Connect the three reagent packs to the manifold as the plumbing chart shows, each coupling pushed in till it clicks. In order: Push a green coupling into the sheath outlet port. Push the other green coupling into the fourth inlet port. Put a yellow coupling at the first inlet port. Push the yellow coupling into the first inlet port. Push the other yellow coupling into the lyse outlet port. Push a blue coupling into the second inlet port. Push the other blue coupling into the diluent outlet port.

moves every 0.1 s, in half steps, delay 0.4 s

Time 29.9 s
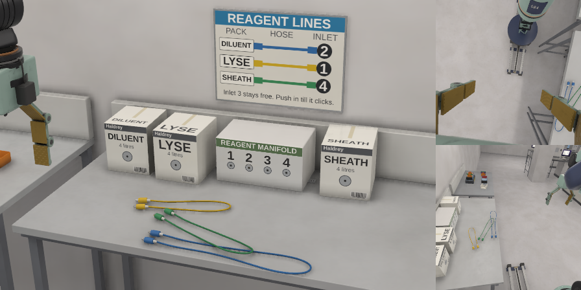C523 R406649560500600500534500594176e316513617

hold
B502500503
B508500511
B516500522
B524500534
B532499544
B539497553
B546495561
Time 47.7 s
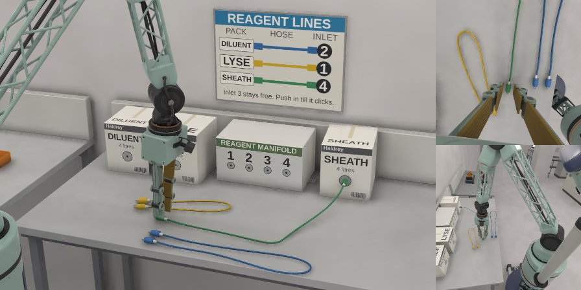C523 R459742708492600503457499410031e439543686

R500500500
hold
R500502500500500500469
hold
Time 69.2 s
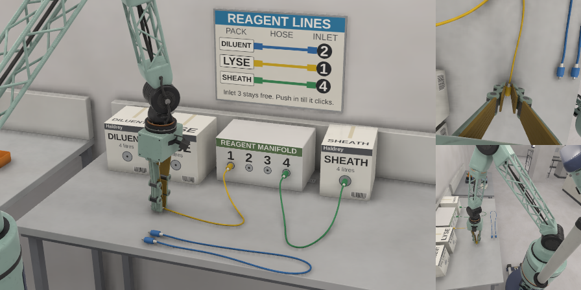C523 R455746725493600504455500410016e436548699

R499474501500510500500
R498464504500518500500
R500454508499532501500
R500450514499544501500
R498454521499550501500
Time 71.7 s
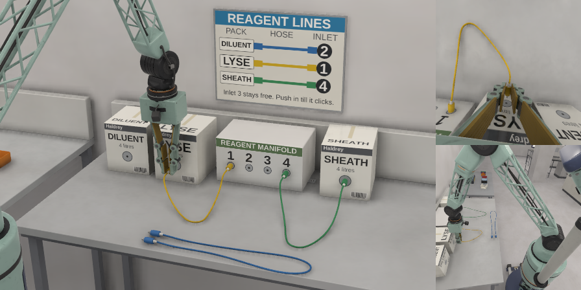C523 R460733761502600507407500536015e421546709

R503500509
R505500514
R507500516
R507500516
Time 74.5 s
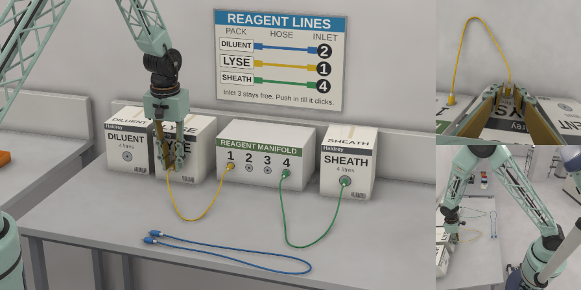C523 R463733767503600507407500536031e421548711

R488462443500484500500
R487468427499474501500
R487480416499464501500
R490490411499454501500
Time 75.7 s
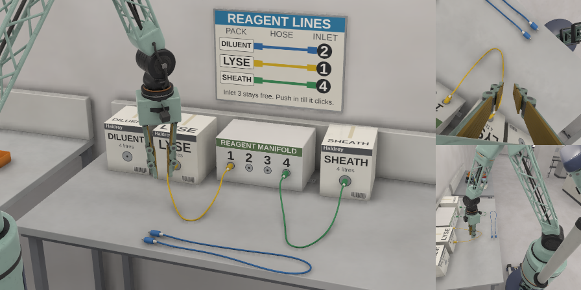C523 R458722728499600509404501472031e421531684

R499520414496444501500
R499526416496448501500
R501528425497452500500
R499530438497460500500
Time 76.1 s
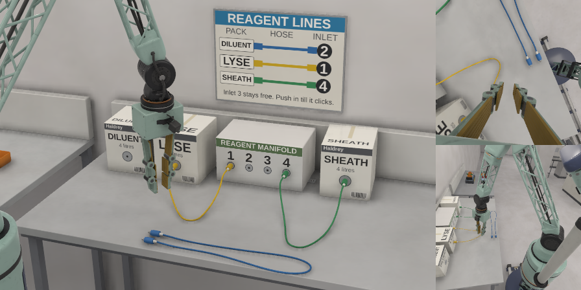C523 R457724711496600508421502439031e425530677

R500530453497472500500
R500526470496482501500
R499520484
R499512493496498498500
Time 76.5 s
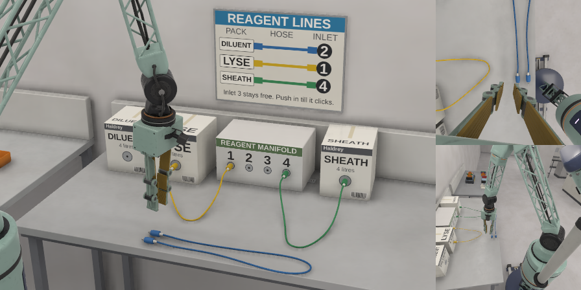C523 R457729692492600506454502411031e434533669

hold
hold
hold
R501508501500500500500
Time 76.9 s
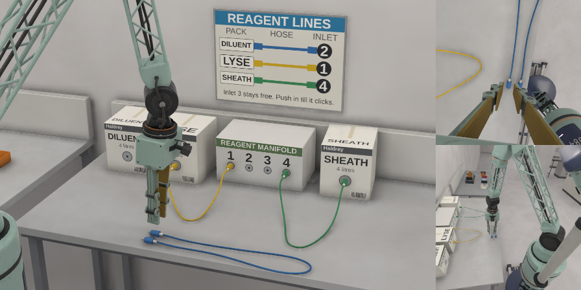C523 R457734687491600504464501407031e438535669

R501518501
R503532500500498500500
R500540500
R501538501
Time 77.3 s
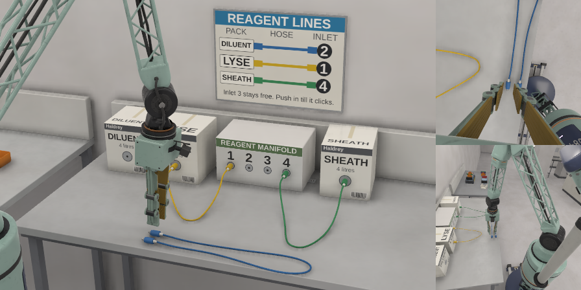C523 R457734686492600503464500407031e439536670

R500530500
R500520500
R500512500
hold
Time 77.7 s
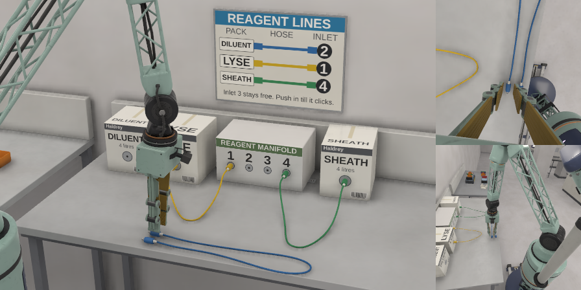C523 R457742686491600503465500406031e445542674

hold
hold
R500500500500498500469
hold
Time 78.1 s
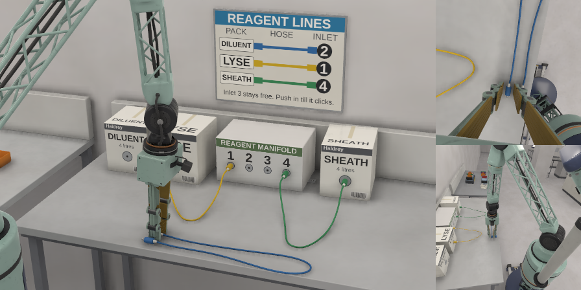C523 R457746687492600503465500406031e448545675

R500500500500500500500
hold
hold
hold
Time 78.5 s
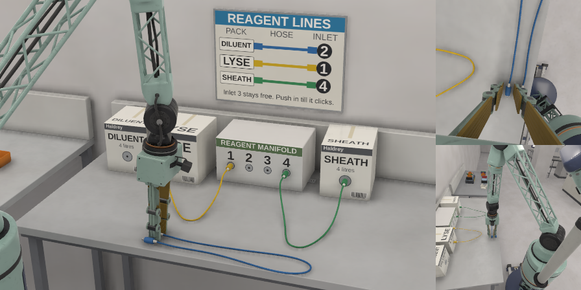C523 R457746686492600503466500406028e448545675

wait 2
R501492501
R503482503500502500500
R510466507500510500500
R518450516500518500500
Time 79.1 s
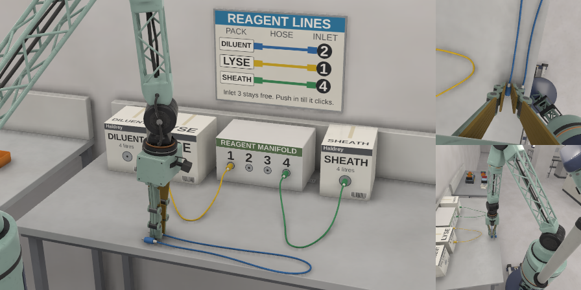C523 R457746686492600503466500406015e448545675

R533440529500530500500
R548438543500542500500
R565448557499552501500
R573460566501556501500
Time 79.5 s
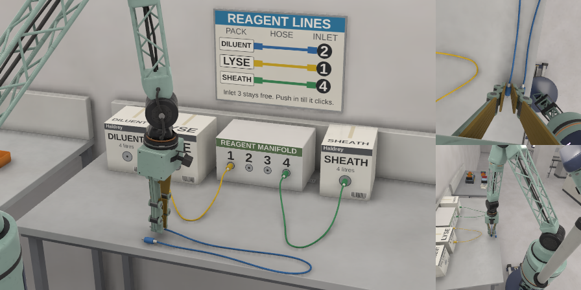C523 R460739688493600504459500409015e442539672

R580474573501558499500
R581482575503560497500
R581492578503560497500
R579498576503560497500
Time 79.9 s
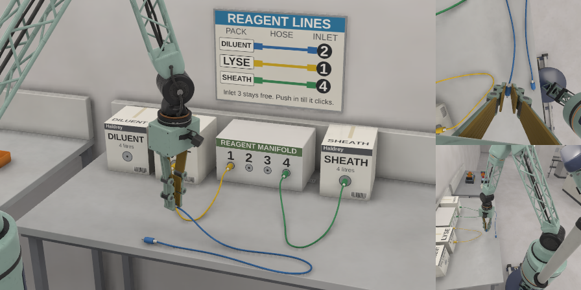C523 R470728698493600505433499426015e436535671

R578502581503560497500
R575508580502558496500
R576514582503558494500
R571518582503556494500
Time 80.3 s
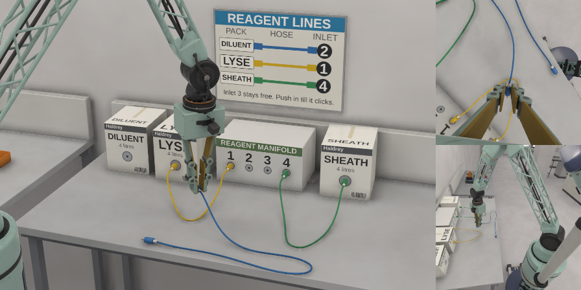C523 R487724713496600506407498462015e438538675

R565520581504550496500
R558522577503542497500
R549524570503530497500
R535522561503518494500
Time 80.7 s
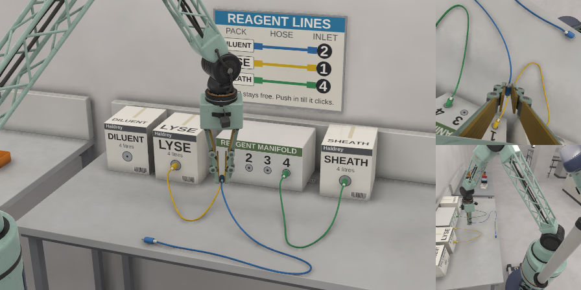C523 R503726730499600507400499505015e444546684

R524516546503508494500
R516510535
R509508522
R504506513
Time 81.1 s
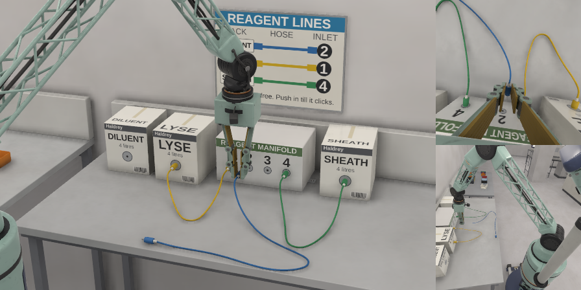C523 R515730746501600506406499533015e450557694

hold
hold
R500500500
hold
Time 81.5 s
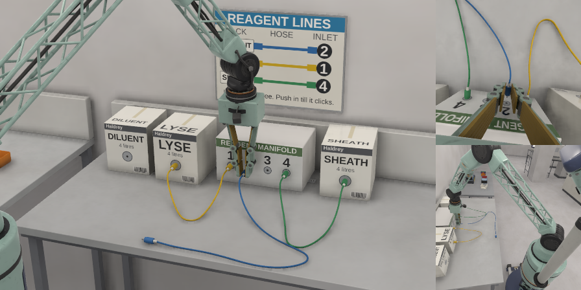C523 R518733753503600507406500535015e452561698

R501500501
R501500504
R503500509
R504500513
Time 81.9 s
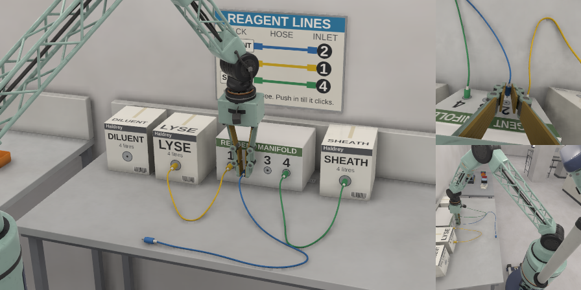C523 R518733753503600507406500535015e452561698

R507500516
R507500516
R507500516
R507500516
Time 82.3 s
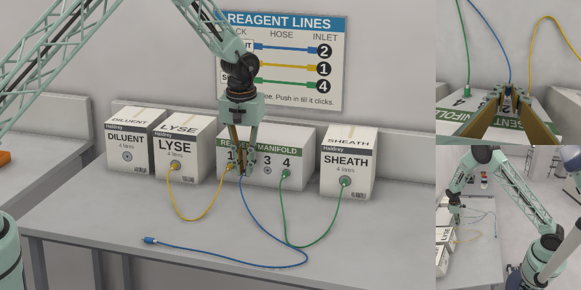C523 R519733754503600507406500535015e452562699

R506500519
R506500519
R508500517
hold
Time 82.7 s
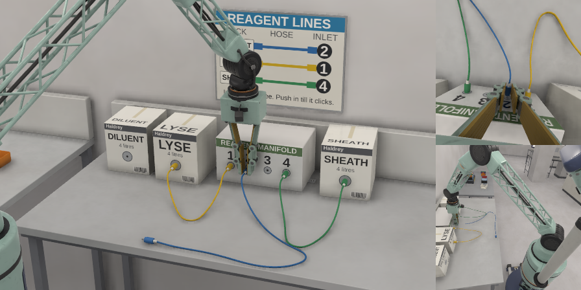C523 R520733757502600506406500534015e452564701

hold
R501500504
R500500500
R499498499
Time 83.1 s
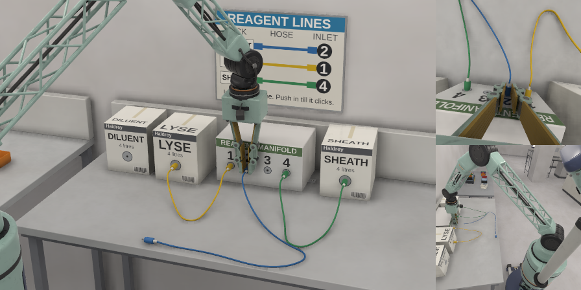C523 R521733759502600506406500534015e453565702

R499498499
hold
hold
R499498499500500500515
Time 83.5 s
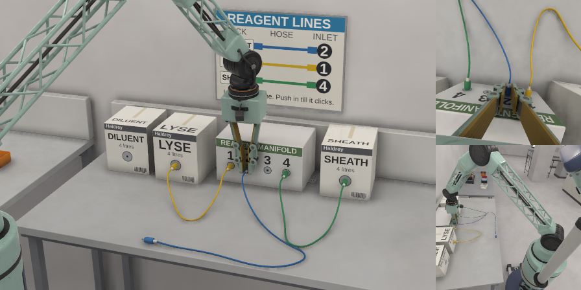C523 R520733759503600507406501534015e452564702

hold
hold
hold
hold
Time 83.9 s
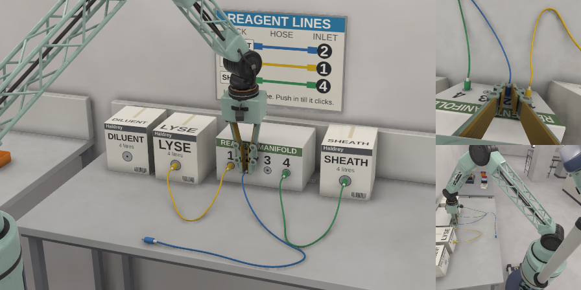C523 R520733759503600507406500535015e452564702

R500502500
R500498500
R500490497
R495478488
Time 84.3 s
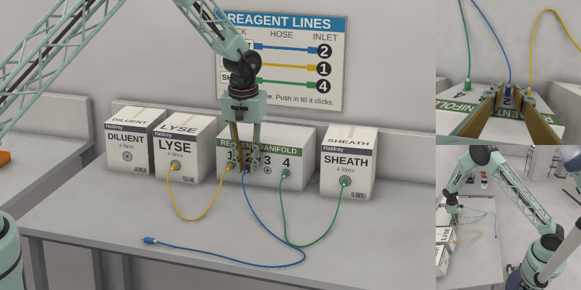C523 R520732759503600507406501535031e452564701

R488466476
R476460457501494501500
R463462436501486501500
R449470419500476500500
R435480410499464501500
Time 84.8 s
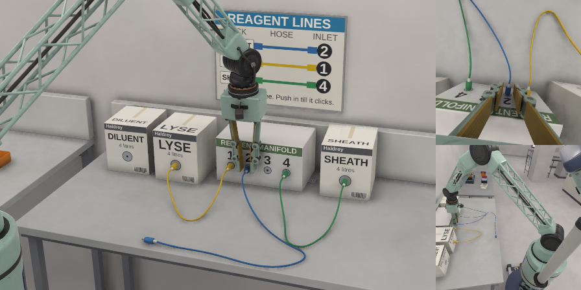C523 R520730757503600507406501535031e450560699

R428490408497452503500
R427498407497446503500
R422502408497442503500
R422504408496442504500
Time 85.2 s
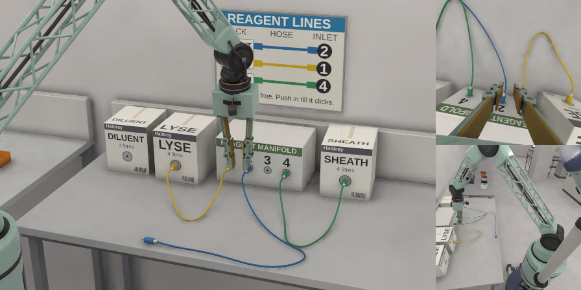C523 R513723745503600509403501525031e445551691

R421508410496442504500
R420510411496442504500
R421512410496440504500
R421514412496440504500
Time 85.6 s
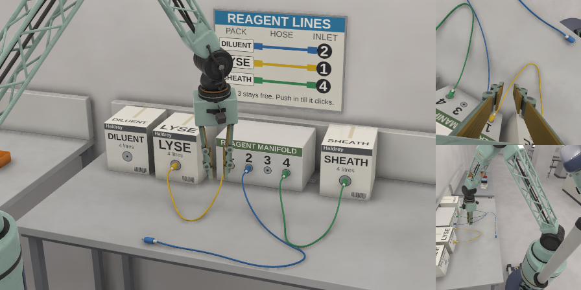C523 R497722725501600510401502487031e439541680

R422516414496442504500
R421518415496444504500
R426524421496448504500
R434528430497454503500
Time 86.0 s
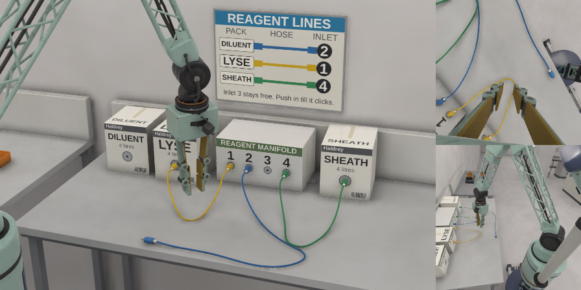C523 R480723706498600509416503446031e435534671

R445530442497462503500
R460528458496474504500
R474524475496484504500
R485520487
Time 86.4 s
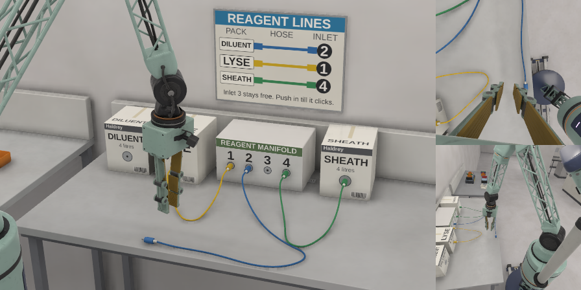C523 R464727688495600506445502417031e434531665

R493512493
R497506497
hold
hold
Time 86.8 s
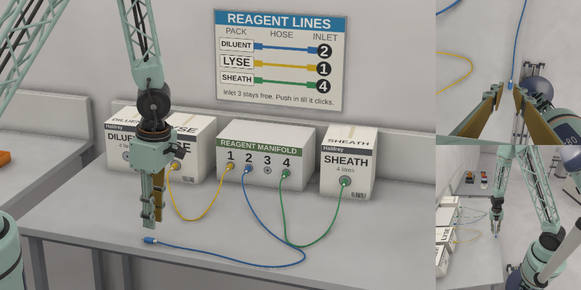C523 R455733678493600504464501407031e437533663

hold
R500508500
R501518501500498500500
R501532501
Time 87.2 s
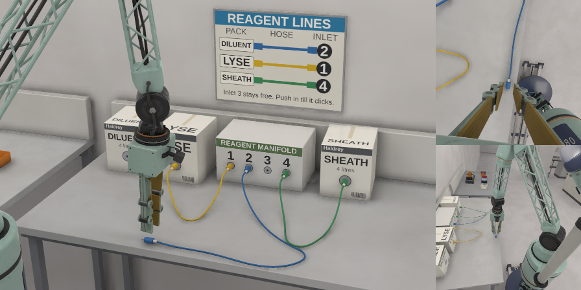C523 R454734677492600503464500407031e439534664

R501540501
R501538501
R501530499
R501518499
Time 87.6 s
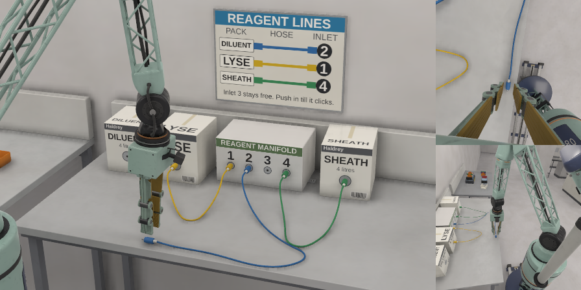C523 R454736677492600503465500406031e441536665

R501510501
R501504501
hold
hold
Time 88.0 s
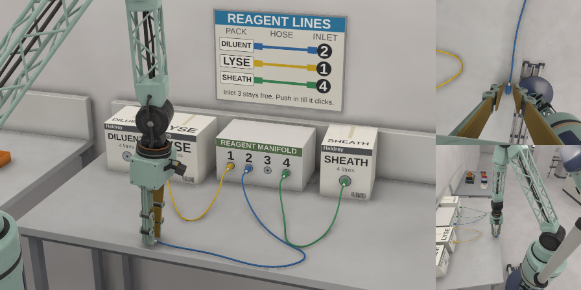C523 R454744677491600503465500406031e448543669

R500498500500500500469
hold
hold
hold
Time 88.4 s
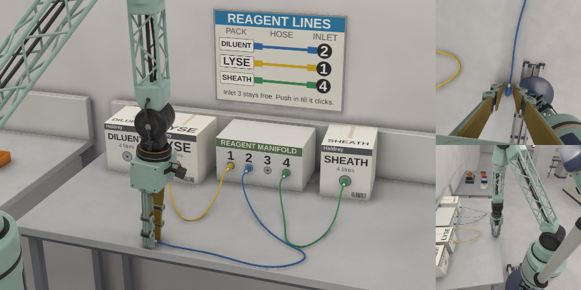C523 R454746677492600503465500406031e449544669

hold
hold
hold
hold
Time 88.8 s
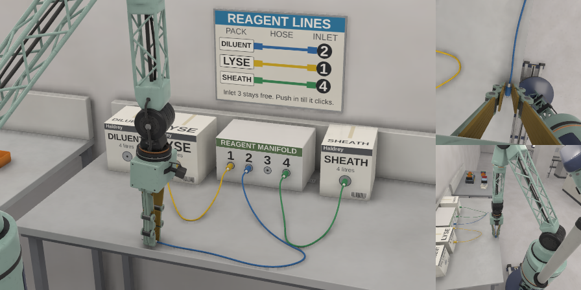C523 R454745677492600503465500406016e449544669

R500494500
R497486503
R494470511500504500500
R489456521500512500500
R479446539500522500500
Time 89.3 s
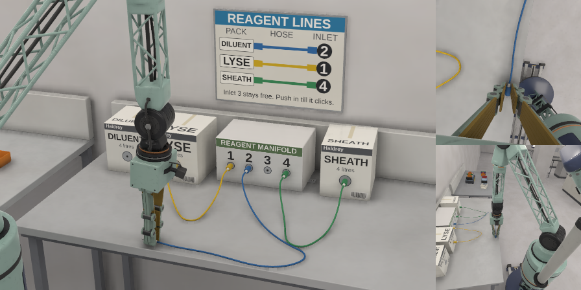C523 R454745677492600503465500406015e449543669

R473444556500530500500
R465450574501538501500
R460458586501544501500
R459468593503548503500
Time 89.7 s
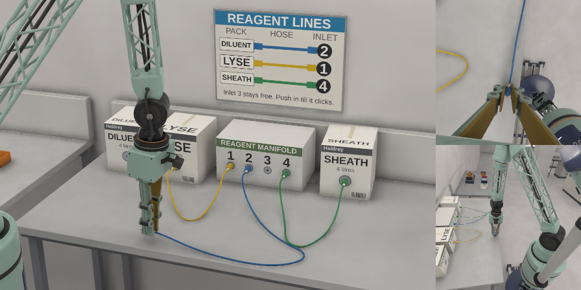C523 R452738681492600503459500409015e443538668

R457474595503548503500
R458482596506546503500
R458486596506546503500
R461490596504546502500
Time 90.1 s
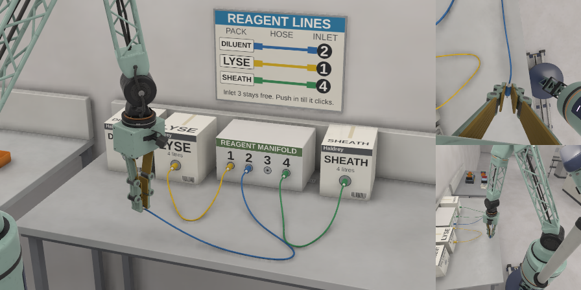C523 R443727699496600504430500428015e422529677

R464492594503544503500
R464496591503542503500
R464500591506542503500
R466504589506542503500
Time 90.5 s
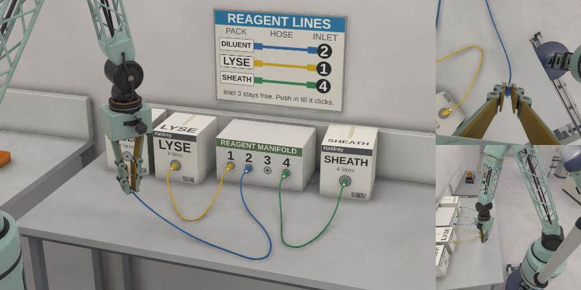C523 R435725717498600506412501453015e414528684

R469506589504542502500
R471510592504542502500
R471512598504542502500
R474516598504540502500
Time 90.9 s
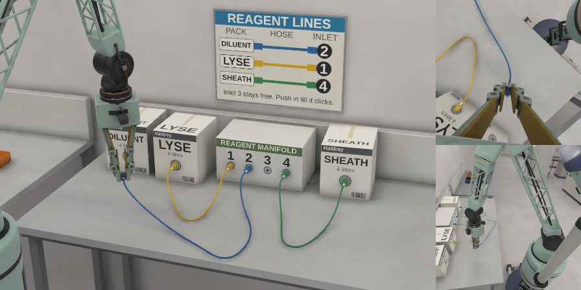C523 R428725736500600507401501483015e405529695

R478520594503534500500
R487520589503526500500
R495520573504516502500
R501518559
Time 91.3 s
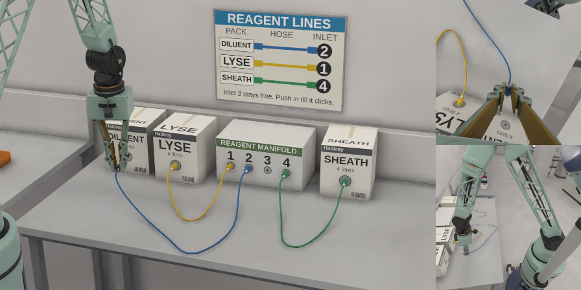C523 R422727756502600507401501514015e398534706

R503514544
R505510531
R505506517503502500500
R505502512
